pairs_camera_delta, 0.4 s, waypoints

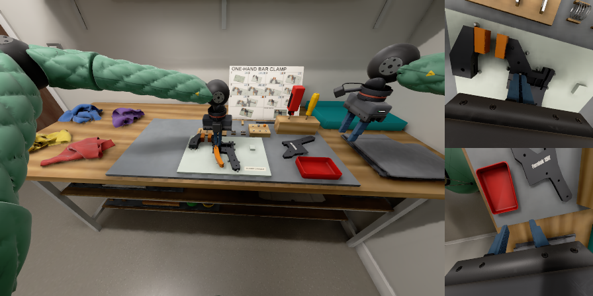R 427 -50 505, 0 78 63, 6 -63 78, 43. L -19 -25 639, 0 78 63, 100 3 -4, 3. Base. Head 3 38. Camera 434, 0 -78 -63

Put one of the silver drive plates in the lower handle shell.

R: position x=+0 y=+0 z=+0 | L: position x=+0 y=+0 z=+0 rotation rx=+0.4 ry=+0.0 rz=+0.0 grip=+10 | base forward=+0 left=+0 turn_left=+0.0
